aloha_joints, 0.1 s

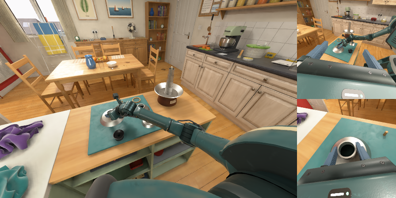R joints 43 14 -52 84 -152 47 15, 609 26 58, 66 49 -57, 60 -80 1, 56. L joints 2 56 43 107 -49 88 -53, 362 362 357, 39 -90 -17, -91 -37 -17, 110. Torso joints 372. Base. Head -22 38. Camera 110 -32 513, 73 -29 -62, -37 -93 0
[0.035, 0.972, 0.742, 1.860, -0.847, 1.540, -0.918, 1.00, 0.748, 0.249, -0.912, 1.465, -2.651, 0.828, 0.267, 0.51, 0.372, 0.000, 0.000, 0.000, -0.377, 0.664]

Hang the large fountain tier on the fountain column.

[0.034, 0.971, 0.743, 1.861, -0.847, 1.540, -0.917, 1.00, 0.777, 0.269, -0.885, 1.531, -2.638, 0.903, 0.290, 0.42, 0.372, 0.000, 0.000, 0.000, -0.376, 0.664]
